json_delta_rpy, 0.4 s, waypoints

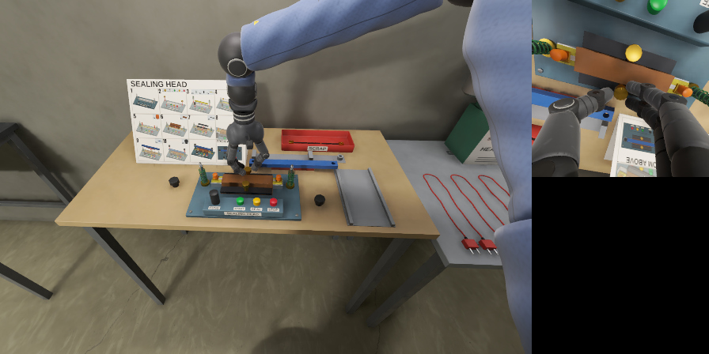R 726 12 64, 0 0 -100, -11 99 0, 20, tips 0 -23 176, 15 19 178, -15 20 178. Base. Head -4 43. Camera 140 -9 573, 72 -5 -69, -7 -100 0

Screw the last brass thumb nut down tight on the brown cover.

{"arm": {"position": {"x": 1.8, "y": 2.0, "z": 0.3}, "rotation": {"roll": 0.2, "pitch": 0.1, "yaw": 47.1}, "thumb": {"thumb_x": 0.0, "thumb_y": 0.1, "thumb_z": -0.1}, "index": {"index_x": 0.0, "index_y": 1.8, "index_z": 0.0}, "middle": {"middle_x": 0.0, "middle_y": 1.0, "middle_z": 0.0}}, "base": {"forward": 0.0, "left": 0.1, "turn_left": 0.0}}
